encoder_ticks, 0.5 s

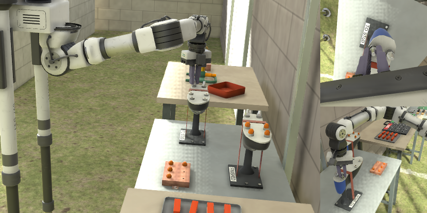R joints 12 107 -92 94 107 -86 139, 675 316 913, 0 0 -100, 85 53 0, 13. Torso joints 563. Base. Camera 695 -1419 1390, -8 94 -32, 99 10 5
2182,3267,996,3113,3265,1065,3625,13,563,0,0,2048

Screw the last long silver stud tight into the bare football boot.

2183,3280,985,3110,3284,1079,3845,28,563,0,0,2048
